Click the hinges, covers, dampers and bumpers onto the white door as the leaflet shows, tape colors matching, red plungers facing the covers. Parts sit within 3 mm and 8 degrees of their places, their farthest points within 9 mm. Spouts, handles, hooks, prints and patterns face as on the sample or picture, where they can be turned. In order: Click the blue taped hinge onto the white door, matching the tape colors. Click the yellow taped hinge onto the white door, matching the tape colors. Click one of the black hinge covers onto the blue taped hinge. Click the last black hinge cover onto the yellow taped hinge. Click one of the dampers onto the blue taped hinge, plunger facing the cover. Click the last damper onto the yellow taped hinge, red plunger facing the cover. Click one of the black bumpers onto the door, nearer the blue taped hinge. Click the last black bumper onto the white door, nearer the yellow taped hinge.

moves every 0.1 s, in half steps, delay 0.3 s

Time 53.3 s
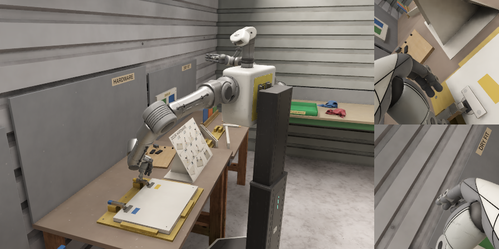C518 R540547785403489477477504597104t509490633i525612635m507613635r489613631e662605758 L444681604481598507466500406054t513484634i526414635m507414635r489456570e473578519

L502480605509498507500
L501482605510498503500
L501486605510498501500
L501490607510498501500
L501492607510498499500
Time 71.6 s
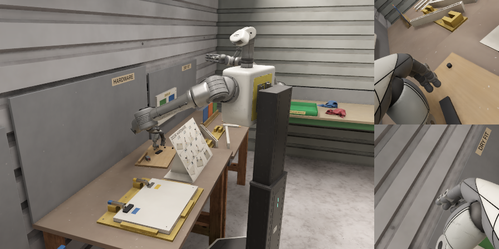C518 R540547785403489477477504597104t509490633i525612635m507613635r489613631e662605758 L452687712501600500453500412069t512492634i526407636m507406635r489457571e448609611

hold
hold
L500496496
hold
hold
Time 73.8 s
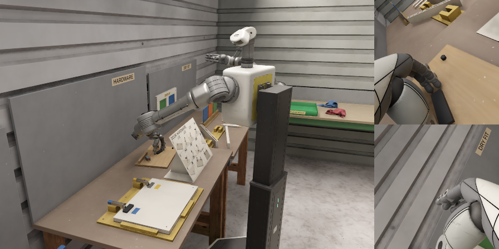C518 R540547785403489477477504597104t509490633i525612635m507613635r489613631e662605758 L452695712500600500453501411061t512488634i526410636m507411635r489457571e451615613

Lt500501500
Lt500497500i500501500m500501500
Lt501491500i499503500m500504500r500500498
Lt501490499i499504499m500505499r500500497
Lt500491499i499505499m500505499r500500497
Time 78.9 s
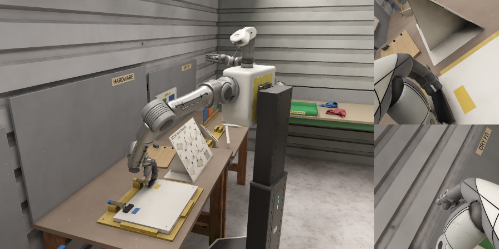C518 R540547785403489477477504597104t509490633i525612635m507613635r489613631e662605758 L453687594499600499467499406056t513486634i526414636m507414635r489453560e474578519

Lt498491499
L502500500t498491499
L502504500502500500500t498491499
L502508500t498491499
L502510498t498491499
L502510498t498491499
L500510498t498491499
L500508498500500502500t498491499
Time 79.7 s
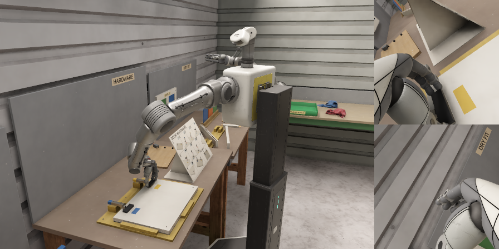C518 R540547785403489477477504597104t509490633i525612635m507613635r489613631e662605758 L453688594499600500467500406056t513486634i526414636m507414635r489453560e474580519

Lt498491499
Lt497491499
Lt497491499
Lt497491499
Lt499495500i500502500m500502500
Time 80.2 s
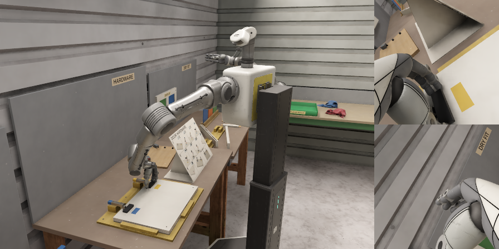C518 R540547785403489477477504597104t509490633i525612635m507613635r489613631e662605758 L453690594499600500467499406058t512487634i526414636m507413635r489453560e474582519

Lt500501500i500501500m500501500
Li500499500m500499500
hold
Lt500501500i500498500m500499500
Lm500498500
Lt499505500i500495500m500495500
Li500494500m500494500r500502505
Lr500503507
Lt500501500i499498500r500503507
Lr500501505
Lr500500504
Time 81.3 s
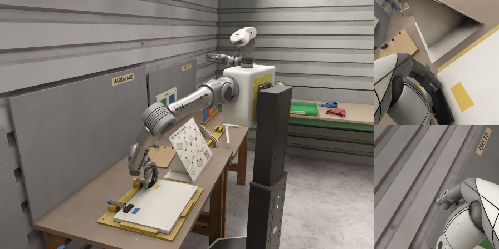C518 R540547785403489477477504597104t509490633i525612635m507613635r489613631e662605758 L453690594499600500467499406069t512492634i526407636m507407635r489455563e474582519

hold
hold
L502492500
L502484500
L504480502
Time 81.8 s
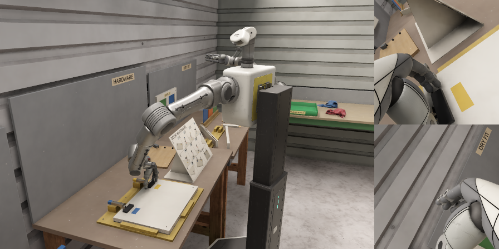C518 R540547785403489477477504597104t509490633i525612635m507613635r489613631e662605758 L453690594499600500467499406070t512493634i525406636m507406635r489457571e474582519

L507484507
L514488522
L521492541
L525496547
L521502541
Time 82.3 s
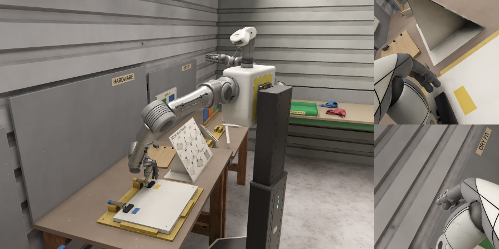C518 R540547785403489477477504597104t509490633i525612635m507613635r489613631e662605758 L453687596498600500467499406070t512493634i525406636m507406635r489457571e473579519

L515506526
L509508511
L504508500
L502508498
L502508498
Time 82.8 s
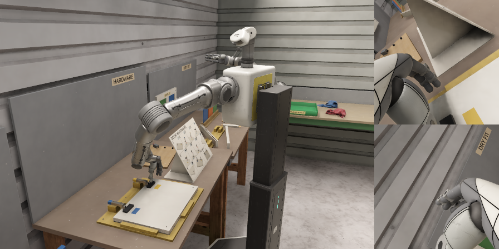C518 R540547785403489477477504597104t509490633i525612635m507613635r489613631e662605758 L458687605498600500467499406070t512492634i525406636m507406635r489457571e470582522

L502512498
L500516498t500499500
L500518498
L500520496t500497500
hold
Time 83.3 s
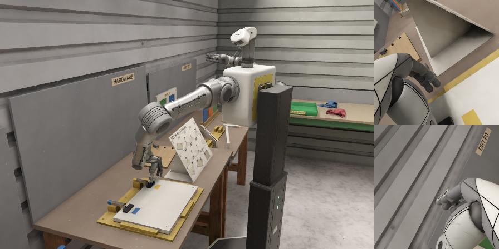C518 R540547785403489477477504597104t509490633i525612635m507613635r489613631e662605758 L458689605498600499467498406072t511494634i525406636m507406635r489457571e469582523

hold
Lt501496501
hold
L500510496t501494501i500502500m500504500
L500502498t501491501i500505500m500507500
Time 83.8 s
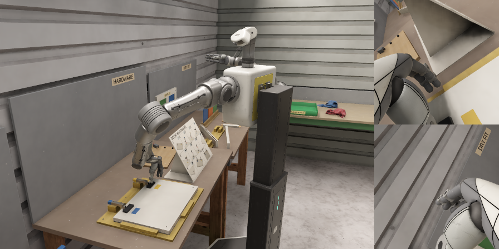C518 R541547785403489477477504597104t509490633i525612635m507613635r489613631e661605758 L458689605497600497467496406071t511494633i525406636m507406635r489457571e469582524

L500494498t502488501i500508500m500510500
L502490500i500510500m500505500
L504480500t501497500i500504500m500505500
L504464502504502502500t500498500i500504500
L502454520505504509500t500499499m500501499
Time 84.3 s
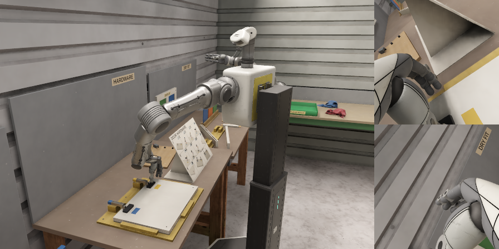C518 R540547785403489477477504597104t509490633i525612635m507613635r489613631e661605758 L458688605498600499467498406052t513483635i525414636m507415635r489457571e470582523

L500450550508506519500t501491499i500506499m500504499r500500498
L497456578509508523500t500498500i500501500m500501500r500500501
L495464594512510522500r500500501
L494472604512512518500
L494478604510512513500
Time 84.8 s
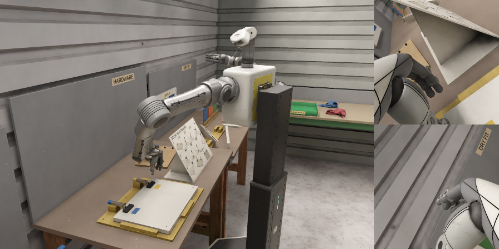C518 R540547785403489477477504597104t509490633i525612635m507613635r489613631e662605758 L457678614487599504463499407041t514477634i525421635m507420635r489457570e467576524

L491484606509512511500
L493488606509510509500
L493488606509510505500
L491490606508512503500
L491494606506512503500
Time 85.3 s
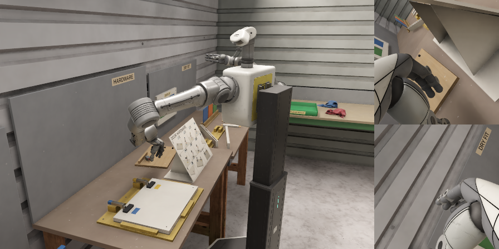C518 R540547785403489477477504597104t509490633i525612635m507613635r489613631e662605758 L454673642476596515454502411044t514479634i525419636m507419635r489457571e455582540

L491496608504512500500
L491496606504510500500
L491498606504510500500
L489498605502510500500
L491500608500512498500
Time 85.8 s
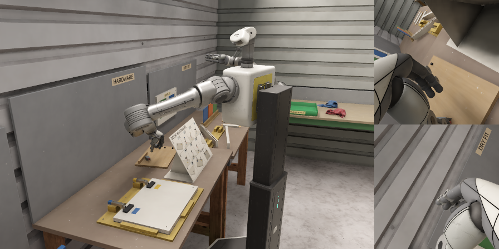C518 R540547785403489477477504597104t509490633i525612635m507613635r489613631e662605758 L452672671477595521445505417044t514479634i525419636m507419635r489457572e447593561

L489502607498510498500
L489506607498510498500
L489508607498510500500
L491510606498510502500
L492514604496510502500
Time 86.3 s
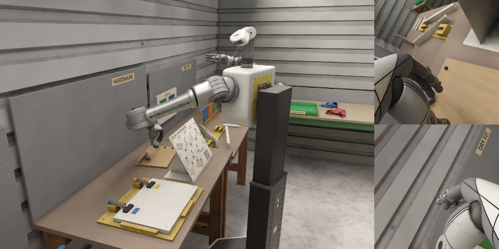C518 R540547785403489477477504597104t509490633i525612635m507613635r489613631e662605758 L449673700481596522437506423044t514479634i525419636m507419635r489456572e444603589

L492520604496510502500
L491526596496508503500
L490534579495506505500
L494536554498504504500
L497538524498502504500
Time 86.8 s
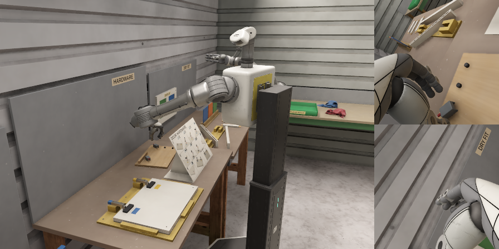C518 R540547785403489478477505597104t509490633i525612635m507613635r489613631e662605758 L446678727483597520430503429044t514479634i525419636m507419635r489456572e450608620

L498528502
L499514494
hold
hold
hold
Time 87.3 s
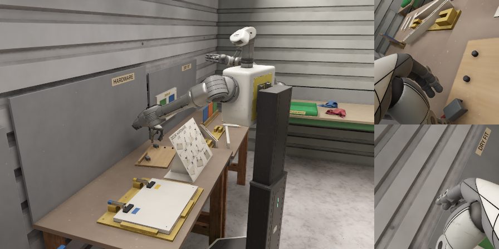C518 R540547785403489477477504597104t509490633i525612635m507613635r489613631e662605758 L445686735482597518428500430044t514479634i525419636m507419635r489456572e457612632

L500512496t501496500i500505500m500503500
L500528496t501493500i500508500m500507500
L500534496t502490500i500511500m500509500
L500530496t502489500i500511500m500510500
L502522496t501491500i500507499
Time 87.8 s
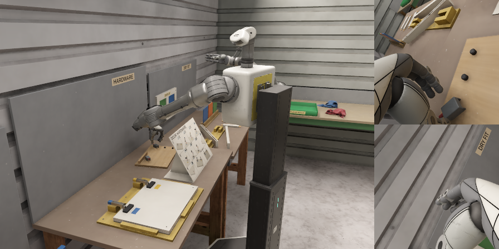C518 R540547785403489477477504597104t509490633i525612635m507613635r489613631e662605758 L445689735482597518428500430037t514476634i525424636m507422635r489456572e458613633

L500514496t501497500i500505499m500505500
L500508496t500495498i500504499m500502499
L500506496500502500500t502483494i499510497m500507497r500500497
Lt503473490i498514495m499511495
L500504496500500500500t503472489i498515495m499511495r500500497
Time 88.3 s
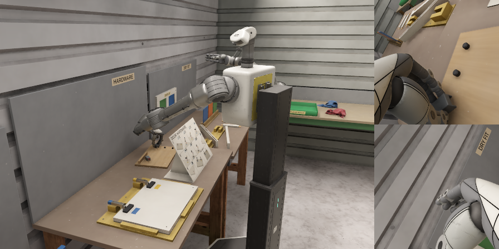C518 R541547785403489477477504597104t509490633i525612635m507613635r489613631e662605758 L446693735482597518428500430019t515468635i526433636m507432635r489456572e461616635

Lt503472489r500500497
Lt503472490r500500497
Lt503473490r500500497
Lt502474490i497514495m500510496r500499497
L501500494t502476492i497513496m500509497r500499497
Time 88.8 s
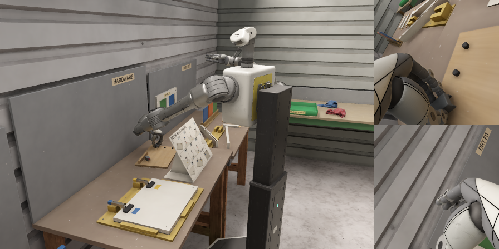C518 R540547785403489477477504597104t509490633i525612635m507613635r489613631e662605758 L445693735482597519428500430017t516466634i526434635m506433634r489456566e461616635

L501484494t502477492i497512496r500499497
L499462490500504500500t502478492m500508497
L495442471500516502500t502479493r500499498
L494436447498528504500t502479493
L491442422496534503500t502480493r499498499
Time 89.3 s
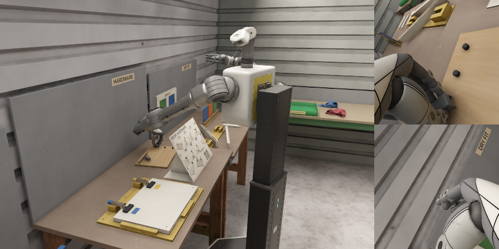C518 R540547785403489477477505597104t509490633i525612635m507613635r489613631e662605758 L445690734482597519427500431017t516466634i525433636m507432635r489455562e459615633

L489452410496536503500t502480493i499512496
L485462404495538505500t502480493
L488470402493538507500t502479493
L488476402493538509500t502479493
L488478402493538509500t502479493
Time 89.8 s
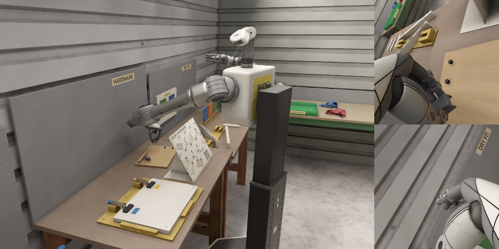C518 R540547785403489477477504597104t509490633i525612635m507613635r489613631e662605758 L443677716483596521411494455017t516466634i526434636m507432635r488453560e448606618

L488480400491538511500t502479493
L488484400491536511500t502479493
L488486402491536511500t502479493
L490488402489536511500t502479493
L488488402488536513500t502479493
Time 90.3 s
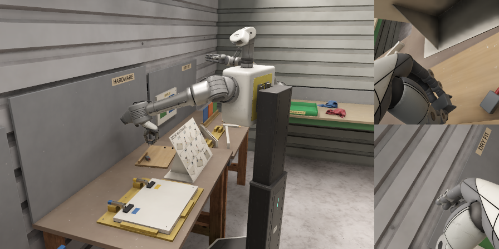C518 R540547785403489477477504597104t509490633i525612635m507613635r489613631e662605758 L440672691480596521402483486017t516466634i526434636m507432635r488453560e442597601

L488488402488534513500t502479493
L488490402486534512500t502479493
L488490402485534510500t502479493
L489492404485534510500t502480493
L489494404485534510500t502480493
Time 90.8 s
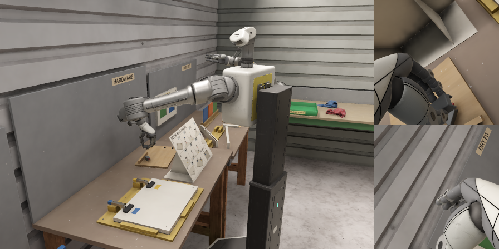C518 R540547785403489477477504597104t509490633i525612635m507613635r489613631e662605758 L436669667476595520406472519017t516466634i526434636m507432635r488453560e440589587

L487494404483534510500t502479493
L488496402481534508500t502479493m499509496
L487496404481534508500t502479493
L489498404481534506500t502479493
L487496404481534504500t502479493
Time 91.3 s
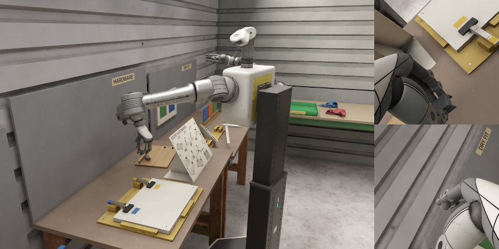C518 R540547785403489477477504597104t509490633i525612635m507613635r489613631e662605758 L433668643472595515419469550017t516466634i526434636m507432635r488453560e440580575

L487498404480534502500t502479493i497512496
L487498404480534500500t503479493
L489500404480534500500t503479493
L487500406482534498500t503478493i498513496
L487502408483534494500t503478492
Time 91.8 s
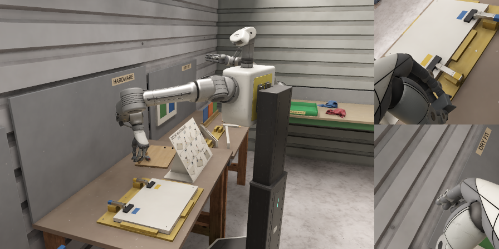C518 R540547785403489477477504597104t509490633i525612635m507613635r489613631e662605758 L430667618473596508439477576017t516466634i525433636m507432635r488453560e442574564

L487502408483534492500t503478492
L487502408483534490500t503478493
L487502410485534488500t502479493
L488504412488534486500t502479493
L488506414490532485500t502479493
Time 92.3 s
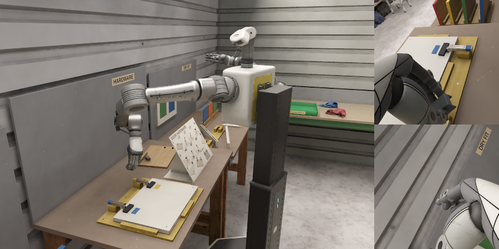C518 R540547785403489477477504597104t509490633i525612635m507613635r489613631e662605758 L426668594480598501465492593017t516466634i525433636m507432635r488453560e446568553

L488506414490532485500t502479493
L488506414492532483500t502480493i499512496m499508497
L488508418494532481500t502480494
L487512420496530479500t502480494i498512496
L487512422499530478500t502480494
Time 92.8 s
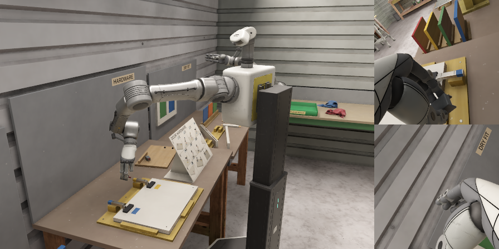C518 R540547785403489477477504597104t509490633i525612635m507613635r489613631e662605758 L423670572494600496494503600017t516466634i526434636m507433635r488453560e452563543

L487514424499530476500t502480493
L488518430501528476500t502480494
L491522444503522476500t502481494i498511496
L493524459505518478500t502481494
L495526477502512486500t502481494m500507497
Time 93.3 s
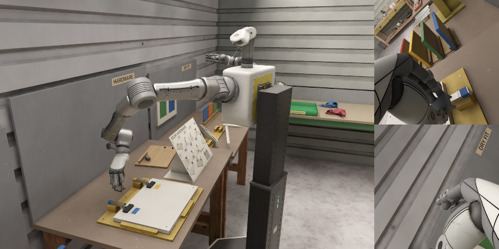C518 R540547785403489477477504597104t509490633i525612635m507613635r489613631e662605758 L420674552514599494522503598017t516467634i525434636m506432635r488453560e457561537

L499526490501504494500t502480493
L502516498t502480493i499512496m500508497
L502504498t502480493
Lt502479493
Lt502479493
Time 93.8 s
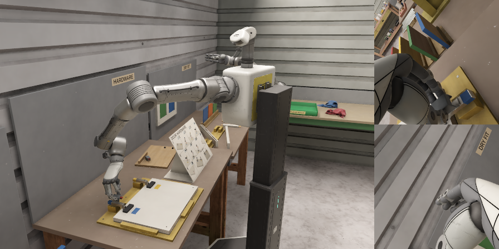C518 R540547785403489477477504597104t509490633i525612635m507613635r489613631e662605758 L419680546525597494530498595017t516466634i525434636m507432635r488453560e456564537

L504498500500502502500t502480493
L502502500495504505500t502480493
L502506500491504511500t502480493e488504517
L502508502491502509500t502480493
L502508502t502480493
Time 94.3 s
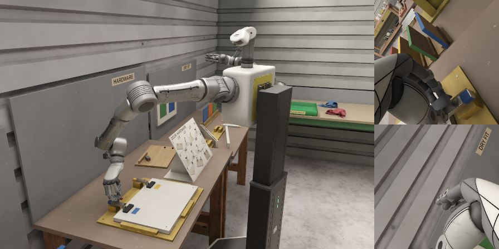C518 R540547785403489477477504597104t509490633i525612635m507613635r489613631e662605758 L419681546523597493531500595017t516466634i526434636m507432635r488453560e456564537

L502508498t502480493
L502508498t502480493
L502508498t502480493
L502506500t502479493
L502506500t502479493m499509496
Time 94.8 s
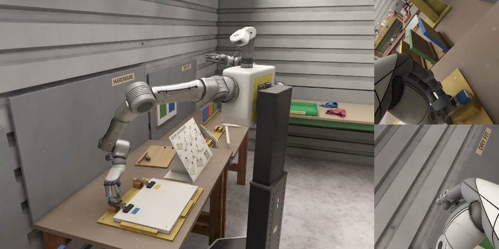C518 R540547785403489477477504597104t509490633i525612635m507613635r489613631e662605758 L419683546519598489532505595017t516467634i526434636m507432635r488453560e454566540

L502506498t502479493
L502504498t502479493
Lt502479493
Lt502479493i497512496
Lt502479493
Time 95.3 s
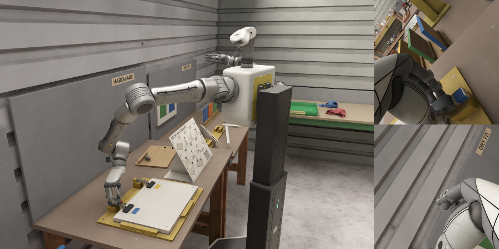C518 R540547785403489477477504597104t509490633i525612635m507613635r489613631e662605758 L419685546519597489532505595017t516467634i526434636m507433635r488453560e454567540

Lt502478493i498513496
L502504498t502478492
L502506498t502478492
L502510500t502478493
L502514500t502478493
